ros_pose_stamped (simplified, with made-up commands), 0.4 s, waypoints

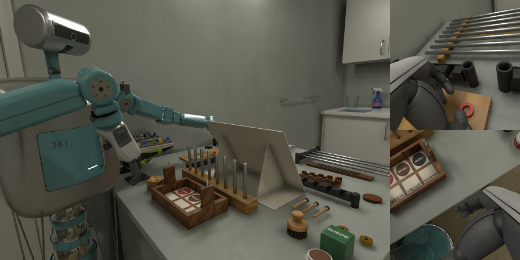R 413 -6 235, -72 23 -66, 69 19 -69, 96, tips 15 -12 123, 21 106 124, 4 106 125. L 236 876 35, 33 15 -93, 42 -91 0, 18, tips 17 -24 106, 17 -70 107, 6 -43 74. Base. Camera 908 -324 416, -60 78 -18, 80 60 -4
right_pose: {position: {x: 0.4125, y: -0.0056, z: 0.2349}, orientation: {x: -0.612, y: -0.673, z: 0.173, w: 0.377}}
right_gripper: {position: 0.0960}
right_thumb: {thumb_x: 0.0150, thumb_y: -0.0121, thumb_z: 0.1231}
right_index: {index_x: 0.0212, index_y: 0.1057, index_z: 0.1242}
right_middle: {middle_x: 0.0040, middle_y: 0.1063, middle_z: 0.1253}
left_pose: {position: {x: 0.2363, y: 0.8757, z: 0.0350}, orientation: {x: -0.960, y: -0.212, z: -0.179, w: 0.039}}
left_gripper: {position: 0.0178}
left_thumb: {thumb_x: 0.0170, thumb_y: -0.0241, thumb_z: 0.1061}
left_index: {index_x: 0.0169, index_y: -0.0703, index_z: 0.1074}
left_middle: {middle_x: 0.0062, middle_y: -0.0434, middle_z: 0.0744}
base: {forward: 0.0000, left: 0.0000, turn_left: 0.000}

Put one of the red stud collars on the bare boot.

right_pose: {position: {x: 0.4126, y: -0.0057, z: 0.2347}, orientation: {x: -0.612, y: -0.673, z: 0.173, w: 0.378}}
right_thumb: {thumb_x: 0.0150, thumb_y: -0.0120, thumb_z: 0.1231}
right_index: {index_x: 0.0212, index_y: 0.1056, index_z: 0.1243}
left_pose: {position: {x: 0.2452, y: 0.8770, z: 0.0041}, orientation: {x: -0.960, y: -0.212, z: -0.179, w: 0.039}}
left_thumb: {thumb_x: 0.0170, thumb_y: -0.0239, thumb_z: 0.1061}
left_index: {index_x: 0.0170, index_y: -0.0705, index_z: 0.1075}
left_middle: {middle_x: 0.0062, middle_y: -0.0435, middle_z: 0.0737}
base: {forward: 0.0001, left: -0.0001, turn_left: 0.000}
